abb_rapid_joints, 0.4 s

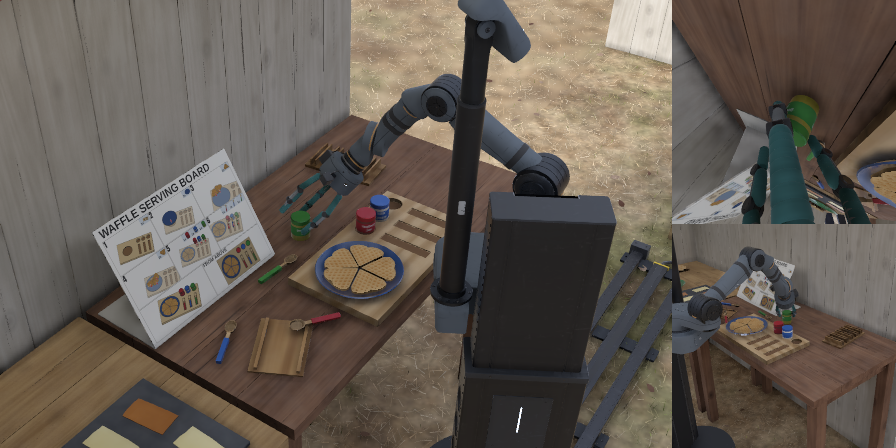R joints 13 -77 53 89 79 31 -36, 351 540 62, -16 67 -72, 18 -70 -69, 74. Torso joints 739. Base. Camera -1511 322 1468, 79 5 -61, 7 -100 0
MoveAbsJ [13.1,-76.7,53.3,89.3,79.4,30.6,-36.3], vmax, fine, tool0;
g_MoveTo 73.8;
Set_torso [738.8];
Set_base [0.0,0.0,0.0];

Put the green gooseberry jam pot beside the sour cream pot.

MoveAbsJ [13.1,-76.7,53.2,89.3,79.3,30.6,-36.3], vmax, fine, tool0;
g_MoveTo 55.9;
Set_base [-0.1,0.0,0.0];
